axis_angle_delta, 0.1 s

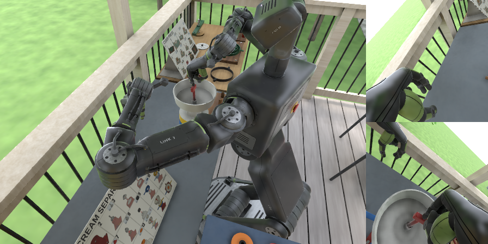R 331 4 367, 0 0 -100, 95 32 0, 0, tips 21 44 80, 16 56 127, 6 44 75, -10 40 66, -23 38 60. L 423 257 311, -1 0 -100, -98 18 1, 33, tips 15 -22 124, 23 -70 125, 6 -71 125, -10 -40 66, -21 -39 60. Base. Camera -175 636 964, 47 -51 -72, -74 -67 -1

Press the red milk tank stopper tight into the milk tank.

right position: -0.2 0.0 -0.2; rotation: -0.63 0.76 0.12 0.3; thumb: 0.0 0.0 0.0; index: 0.0 -0.3 -0.1; middle: 0.0 0.0 0.0; ring: 0.0 0.0 0.0; little: 0.0 0.0 0.0
left position: 0.0 0.0 0.0; gripper: 3.4; thumb: 0.0 0.0 0.0; index: 0.0 0.0 0.0; middle: 0.0 -0.1 0.0; ring: 0.0 0.0 -0.1; little: 0.0 0.0 0.0
base: 0.0 0.0 0.0
